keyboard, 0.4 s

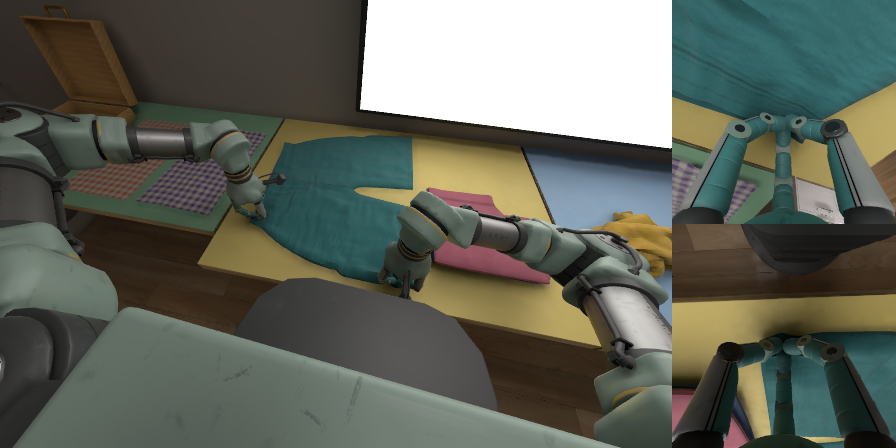R 145 528 215, 0 100 0, -72 0 69, 2, tips 0 -11 144, 7 4 142, -8 4 142. L -227 528 412, 0 100 0, 72 0 -69, 0, tips 0 8 144, 4 -1 141, -6 -4 143. Base. Camera 543, 0 81 58, 100 0 0

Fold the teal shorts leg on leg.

R> r12 z15 L> r12 z21
